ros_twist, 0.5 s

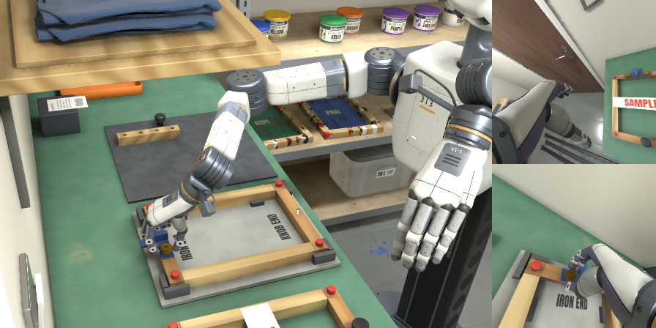R 697 -262 63, -1 0 -100, 83 -56 0, 26, tips 16 26 125, 24 67 125, 6 68 125, -10 41 57, -22 42 52. L 611 254 412, 0 0 -100, -97 -24 0, 96, tips 15 12 123, 21 -106 124, 4 -106 125, -13 -107 122, -28 -104 102. Base. Camera 1208 550 924, -56 -62 -56, -76 65 5

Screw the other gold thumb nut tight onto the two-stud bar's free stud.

right_twist: {linear: {x: 0.001, y: 0.000, z: -0.001}, angular: {x: 0.01, y: 0.00, z: 1.72}}
right_gripper: {position: 0.029}
right_thumb: {thumb_x: -0.002, thumb_y: -0.004, thumb_z: 0.000}
right_index: {index_x: 0.000, index_y: 0.003, index_z: 0.000}
right_middle: {middle_x: 0.000, middle_y: 0.003, middle_z: 0.000}
right_ring: {ring_x: -0.001, ring_y: -0.006, ring_z: 0.014}
right_little: {little_x: 0.002, little_y: -0.007, little_z: 0.010}
left_twist: {linear: {x: 0.000, y: 0.000, z: 0.000}, angular: {x: 0.00, y: 0.00, z: 0.00}}
left_gripper: {position: 0.096}
left_thumb: {thumb_x: 0.000, thumb_y: 0.000, thumb_z: 0.000}
left_index: {index_x: 0.000, index_y: 0.000, index_z: 0.000}
left_middle: {middle_x: 0.000, middle_y: 0.000, middle_z: 0.000}
left_ring: {ring_x: 0.000, ring_y: 0.000, ring_z: 0.000}
left_little: {little_x: 0.000, little_y: 0.000, little_z: 0.000}
cmd_vel: {linear: {x: 0.000, y: 0.000}, angular: {z: 0.000}}
